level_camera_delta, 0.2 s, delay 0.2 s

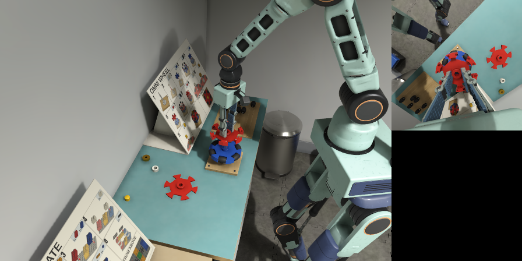R 111 835 997, 0 100 0, -68 0 -73, 27. Base. Camera 996, 0 65 76, 100 0 0

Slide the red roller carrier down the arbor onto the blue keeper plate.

R500527500501501501473
